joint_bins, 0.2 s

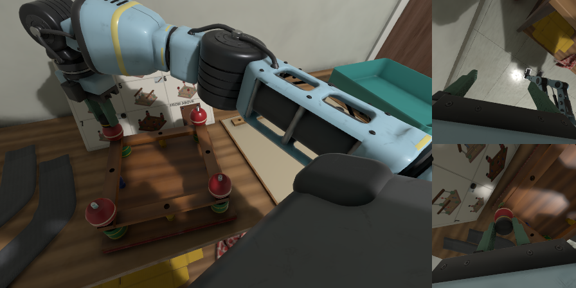R joints 123 5 -83 45 -93 98 103, 657 -77 156, 0 0 -100, -89 -45 0, 34. L joints -16 72 68 118 88 -115 12, 303 548 156, 0 0 -100, 0 -100 0, 110. Torso joints 368. Base. Head -39 47. Camera 190 -50 469, 53 -43 -73, -63 -78 0

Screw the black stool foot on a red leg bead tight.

128 128 128 129 128 128 129 58 128 128 128 128 128 128 128 255 128 128 128 128 128 128
